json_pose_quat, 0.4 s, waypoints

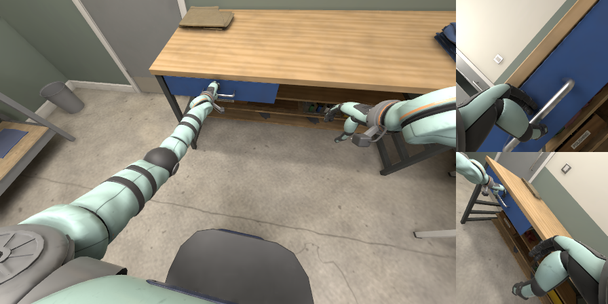R 515 -204 877, 8 3 -100, 95 29 9, 53, tips 13 6 104, 18 72 105, 3 72 105. L 806 216 712, 61 0 -80, -80 0 -61, 29, tips 13 -17 104, 18 -60 105, 4 -57 104. Base. Head 12 46. Camera 206 15 1231, 47 14 -87, 19 -98 -5
{"right": {"position": [0.515, -0.204, 0.877], "rotation": [0.023, 0.594, 0.803, 0.038], "gripper": 0.053, "thumb": [0.013, 0.006, 0.104], "index": [0.018, 0.072, 0.105], "middle": [0.003, 0.072, 0.105]}, "left": {"position": [0.806, 0.216, 0.712], "rotation": [0.225, -0.669, 0.671, -0.227], "gripper": 0.029, "thumb": [0.013, -0.017, 0.104], "index": [0.018, -0.060, 0.105], "middle": [0.004, -0.057, 0.104]}, "base": [0.000, 0.000, 0.000], "head": [0.201, 0.800]}

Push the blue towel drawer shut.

{"right": {"position": [0.516, -0.204, 0.878], "rotation": [0.022, 0.597, 0.801, 0.036], "middle": [0.003, 0.073, 0.105]}, "left": {"position": [0.800, 0.217, 0.724], "rotation": [0.228, -0.668, 0.671, -0.226], "gripper": 0.043, "thumb": [0.012, -0.015, 0.104], "index": [0.018, -0.064, 0.105], "middle": [0.004, -0.077, 0.105]}}
